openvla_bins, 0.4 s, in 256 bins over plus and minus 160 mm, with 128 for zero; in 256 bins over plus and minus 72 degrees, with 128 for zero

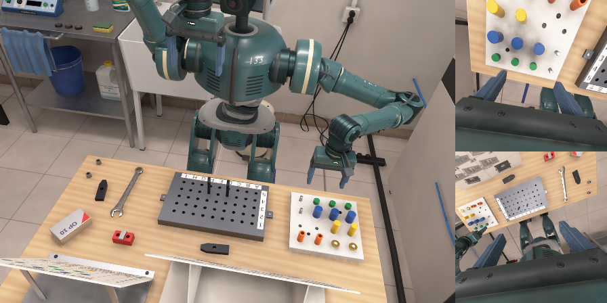R -72 -197 792, -5 73 68, -96 -23 17, 99. L 296 91 1048, -5 72 69, -99 -13 7, 87. Base. Camera 874, 5 -73 -68

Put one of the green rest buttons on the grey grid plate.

95 188 152 127 148 147 210 126 157 155 127 129 128 82 128 128 128
